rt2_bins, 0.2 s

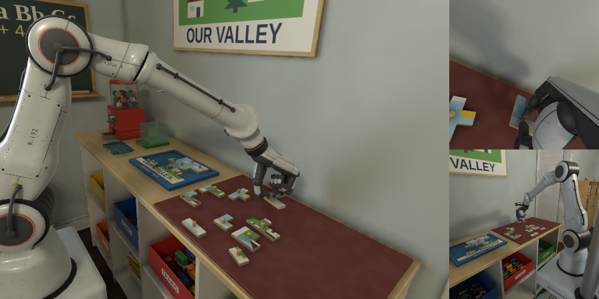R 669 -183 59, 0 -2 -100, 95 -32 0, 0, tips 24 52 154, 26 80 156, 9 63 89, -14 60 80, -31 59 72. Base. Camera 50 -639 479, 63 70 -33, 75 -65 5

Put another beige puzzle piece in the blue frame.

0 126 159 128 128 129 168 254 128 128 128 128 128 128 128 128 128 128 128 128 128 128 128 128 128 128
